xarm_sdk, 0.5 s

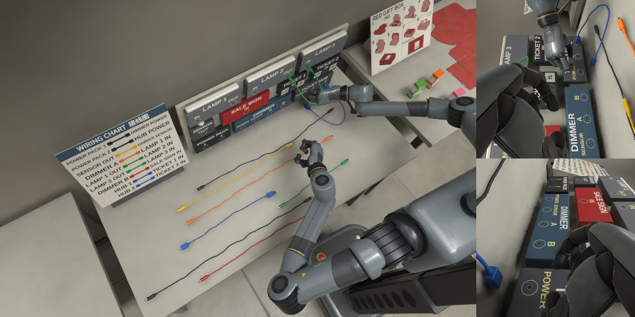R 730 -39 83, 79 20 -58, -7 97 24, 16, tips 17 24 108, 26 68 109, 6 44 75, -13 40 67. L 492 176 166, 74 26 -62, -48 85 -22, 14, tips 18 -25 107, 26 -68 109, 6 -44 75, -13 -40 66. Base. Camera 95 638 1279, 38 -19 -90, -45 -89 0
right.set_servo_cartesian([729.6, -39.0, 83.5, 158.0, 50.9, 166.6])
right.set_gripper_position(141)
right.move_thumb(16.9, 23.9, 107.9)
right.move_index(25.9, 68.4, 109.2)
right.move_middle(5.6, 44.1, 75.1)
right.move_ring(-13.1, 40.4, 66.7)
left.set_servo_cartesian([492.2, 175.9, 166.1, -160.5, 49.2, -135.7])
left.set_gripper_position(123)
left.move_thumb(17.5, -25.2, 107.3)
left.move_index(25.8, -67.6, 109.2)
left.move_middle(5.6, -43.6, 74.8)
left.move_ring(-13.1, -40.5, 66.5)
base.move(0.0, 0.0, 0.0)

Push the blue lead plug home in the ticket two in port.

right.set_servo_cartesian([729.5, -31.6, 71.8, 158.4, 50.8, 167.5])
right.move_thumb(17.0, 23.3, 108.7)
right.move_index(26.1, 68.5, 109.2)
right.move_middle(5.6, 44.1, 75.2)
right.move_ring(-13.2, 40.4, 66.8)
left.set_servo_cartesian([491.9, 175.5, 166.4, -160.5, 49.2, -135.7])
left.set_gripper_position(127)
left.move_thumb(17.6, -25.1, 107.3)
left.move_index(26.2, -68.3, 109.3)
left.move_middle(5.6, -43.6, 74.3)
left.move_ring(-13.2, -40.5, 66.5)
